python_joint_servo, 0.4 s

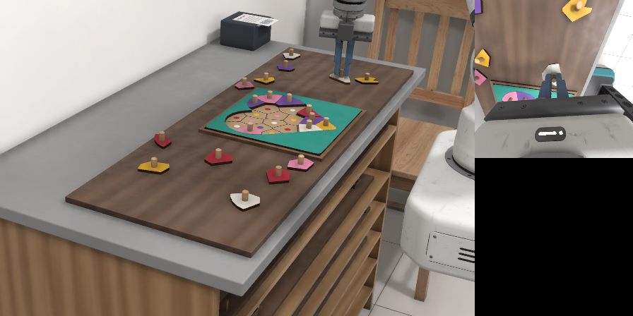R joints 47 37 104 0 39 32, 423 -394 75, 1 -1 -100, -98 -19 0, 9. Torso joints 442. Camera 41 1165 617, 33 -84 -44, -92 -39 4
arm.servo_j([0.827, 0.641, 1.812, 0.001, 0.680, 0.557])
arm.gripper.move(0.009)
torso.move(0.442)

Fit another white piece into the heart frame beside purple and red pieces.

arm.servo_j([0.703, 0.605, 1.888, -0.004, 0.645, -0.099])
arm.gripper.move(0.007)
